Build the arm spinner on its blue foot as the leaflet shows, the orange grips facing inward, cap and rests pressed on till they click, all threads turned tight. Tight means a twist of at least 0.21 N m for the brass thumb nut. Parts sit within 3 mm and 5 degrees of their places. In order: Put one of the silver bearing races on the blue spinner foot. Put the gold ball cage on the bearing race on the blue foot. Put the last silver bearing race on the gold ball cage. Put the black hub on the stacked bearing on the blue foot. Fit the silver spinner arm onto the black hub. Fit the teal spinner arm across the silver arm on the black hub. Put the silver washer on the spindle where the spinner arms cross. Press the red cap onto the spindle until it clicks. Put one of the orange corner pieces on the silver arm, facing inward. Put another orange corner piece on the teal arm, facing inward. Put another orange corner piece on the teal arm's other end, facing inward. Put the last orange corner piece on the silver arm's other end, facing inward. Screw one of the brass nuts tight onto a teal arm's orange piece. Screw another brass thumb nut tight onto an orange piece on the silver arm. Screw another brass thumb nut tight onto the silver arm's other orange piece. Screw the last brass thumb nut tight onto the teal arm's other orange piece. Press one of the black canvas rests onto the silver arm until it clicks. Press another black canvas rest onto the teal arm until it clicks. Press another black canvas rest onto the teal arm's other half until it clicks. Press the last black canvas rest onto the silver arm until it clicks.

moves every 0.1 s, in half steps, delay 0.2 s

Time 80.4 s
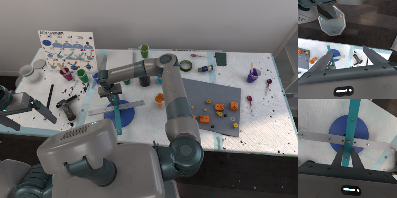C558 R426752397500600500402500480042e509664393 L380653319500600500402500481128e305606285

R501478498
R508454498e510468503
R516428496e516454505
R547410491e550438506
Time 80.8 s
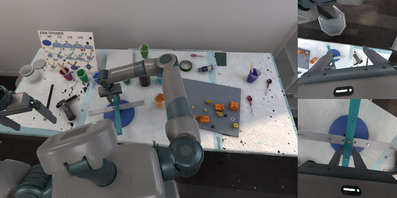C558 R426751397500600500402500480042e509662393 L380653319500600500402500481128e305606285

R587402487
R631416480
R662438478
R680462474e672472477
